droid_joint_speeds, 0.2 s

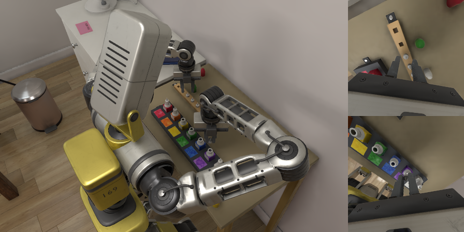R joints 112 27 -100 123 -73 80 39, 312 -55 117, 1 0 -100, 81 -59 0, 13. L joints 87 56 -86 108 89 -92 -73, 426 245 58, 0 0 -100, 82 -57 0, 31. Torso joints 354. Base. Camera -85 -517 962, 32 56 -76, 83 -55 -6

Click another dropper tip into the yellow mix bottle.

[-0.02, 0.19, -0.05, 0.23, -0.08, -0.03, 0.05, 1.00, 0.00, 0.00, 0.00, 0.00, 0.00, 0.00, 0.00, 0.72, 0.000, 0.000, 0.000, 0.00]
